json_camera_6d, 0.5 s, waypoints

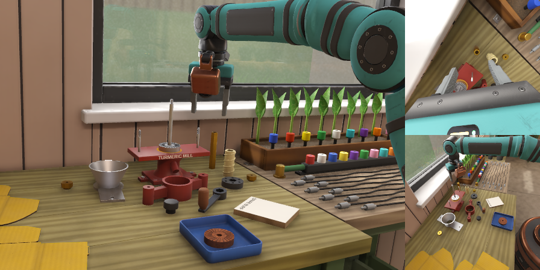R 17 -68 1181, -5 95 32, 98 11 -16, 71. Camera 372, 7 -97 -23
{"arm": {"position": [0.017, -0.068, 1.181], "rotation": [0.186, -0.303, 0.934, 0.981, 0.106, -0.161], "gripper": 0.071}}

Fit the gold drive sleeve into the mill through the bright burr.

{"arm": {"position": [0.035, -0.032, 1.208], "rotation": [0.126, -0.221, 0.967, 0.990, 0.094, -0.107], "gripper": 0.071}}
